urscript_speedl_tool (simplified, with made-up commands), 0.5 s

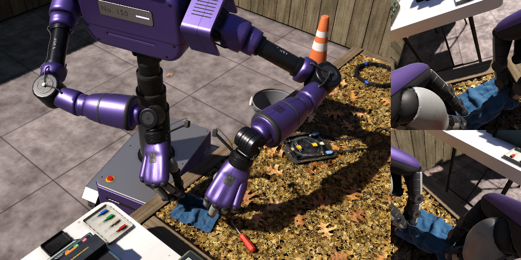R -70 1438 1355, 42 90 8, -31 23 -92, 0, tips 27 69 219, 42 88 220, 12 89 220, -18 75 98, -39 74 89. L 69 1437 1288, -10 94 32, 46 -24 86, 0, tips 27 -71 219, 42 -91 220, 11 -90 220, -18 -75 98, -39 -73 89. Camera 2066, 0 63 77, 100 0 0

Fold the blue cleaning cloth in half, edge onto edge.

right: speedl(in_tool([-0.005, 0.043, 0.003, 0.23, 0.02, 0.12]), a=5)
right: rq_move(255)
right: set_thumb([0.000, 0.000, 0.000])
right: set_index([0.000, 0.000, 0.000])
right: set_middle([0.000, 0.000, 0.000])
right: set_ring([0.000, 0.000, 0.000])
right: set_little([0.000, 0.000, 0.000])
left: speedl(in_tool([-0.005, -0.047, 0.003, -0.30, 0.00, -0.07]), a=5)
left: rq_move(255)
left: set_thumb([0.000, 0.000, 0.000])
left: set_index([0.000, 0.000, 0.000])
left: set_middle([0.000, 0.000, 0.000])
left: set_ring([0.000, 0.000, 0.000])
left: set_little([0.000, 0.000, 0.000])
